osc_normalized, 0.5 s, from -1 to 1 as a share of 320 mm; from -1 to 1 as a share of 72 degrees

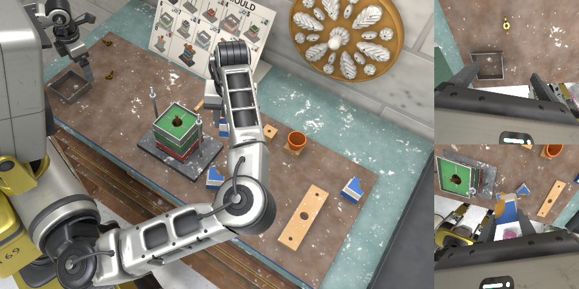R 460 -110 1141, 0 -1 -100, 73 -69 0, 44. L 311 426 987, 0 0 -100, -2 -100 0, 110. Base. Camera 96 -516 1893, 34 42 -84, 78 -62 0

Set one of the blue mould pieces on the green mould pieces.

[-0.015, 0.360, -0.021, 0.005, 0.002, 0.695, 0.40, -0.118, 0.136, -0.173, -0.004, 0.001, 0.186, -1.00, 0.000, 0.000, 0.000]
